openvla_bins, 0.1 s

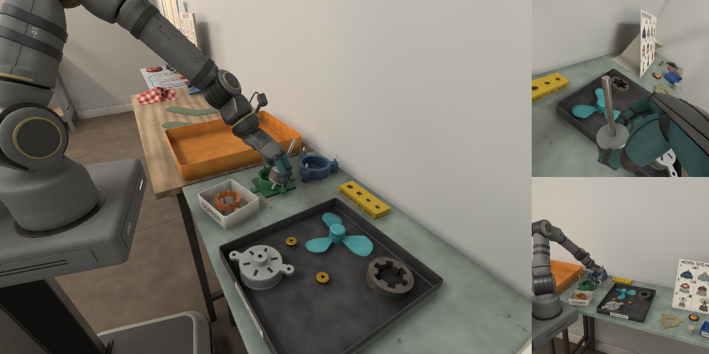R 32 -13 612, 29 67 68, 55 46 -69, 35, tips 12 15 105, 17 63 105, 3 63 105. Camera 467, -3 -83 -55

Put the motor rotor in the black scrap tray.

129 142 113 118 120 142 66 128 128 128 128 128 128 128 128 128
